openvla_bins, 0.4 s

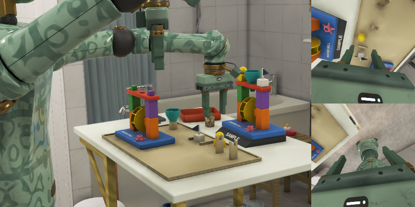R 4 -97 1137, 4 98 21, 6 21 -98, 110. L 184 25 1571, 2 98 21, -87 12 -48, 52. Base. Camera 485, -4 -98 -21

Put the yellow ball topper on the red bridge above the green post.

128 128 128 128 128 128 255 139 155 129 128 128 129 120 128 128 128
